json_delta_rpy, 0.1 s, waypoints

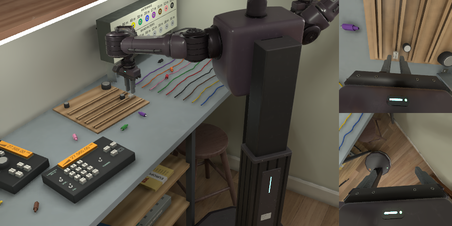R 326 -394 329, 0 0 -100, 0 -100 0, 110. L 511 386 59, 0 0 -100, 85 53 0, 23. Base. Camera -1244 736 1038, 81 -25 -53, -31 -95 -3

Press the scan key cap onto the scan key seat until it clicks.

{"right": {"position": {"x": -0.6, "y": 0.3, "z": 0.2}, "rotation": {"roll": 0.0, "pitch": -0.1, "yaw": 0.0}}, "left": {"position": {"x": -0.3, "y": 0.0, "z": -1.7}}, "base": {"forward": -0.5, "left": 0.6, "turn_left": 0.0}}
